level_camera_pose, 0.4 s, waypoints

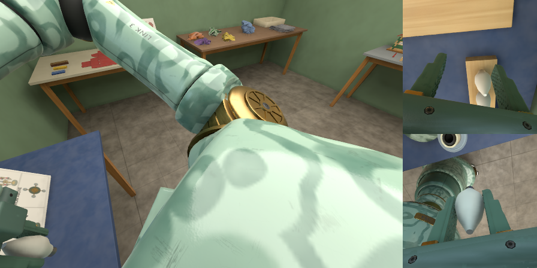R -259 288 27, 0 100 0, -47 0 88, 33. L -520 500 -438, 0 100 1, -98 0 -22, 60. Base. Head -76 47. Camera 635, 0 73 69, 100 0 0
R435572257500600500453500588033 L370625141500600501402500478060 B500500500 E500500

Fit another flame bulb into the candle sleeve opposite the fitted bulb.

R435572257500600501453499588000 L370625140500600501402500478060 B500513450
